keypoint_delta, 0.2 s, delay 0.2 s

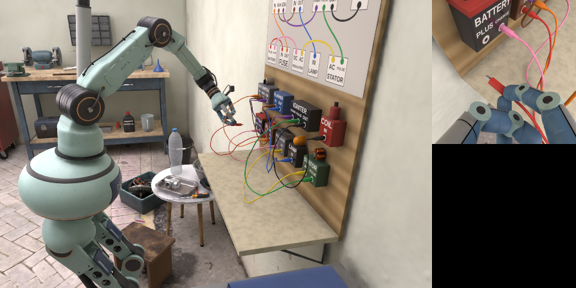R 86 410 1292, 55 65 -52, -81 29 -50, 14, tips 0 28 101, 7 4 145, -7 5 145. Base. Camera 547, 0 37 93, 100 -1 0

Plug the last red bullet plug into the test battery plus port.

R532506455490502494512495507t500500500i489498495m511498495 B500500500
